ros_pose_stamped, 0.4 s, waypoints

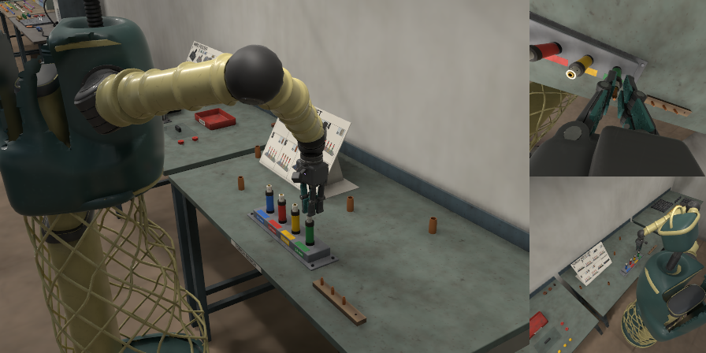R 600 -252 156, 0 0 -100, 41 -91 0, 14. Base. Camera 253 -1682 957, 13 89 -43, 98 -17 -5
pose: {position: {x: 0.6005, y: -0.2522, z: 0.1563}, orientation: {x: 0.978, y: 0.208, z: 0.001, w: 0.001}}
gripper: {position: 0.0143}
base: {forward: 0.0000, left: 0.0000, turn_left: 0.000}

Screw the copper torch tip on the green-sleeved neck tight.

pose: {position: {x: 0.5987, y: -0.2490, z: 0.1557}, orientation: {x: 0.943, y: 0.332, z: 0.001, w: 0.001}}
gripper: {position: 0.0002}
base: {forward: 0.0002, left: 0.0000, turn_left: -0.001}
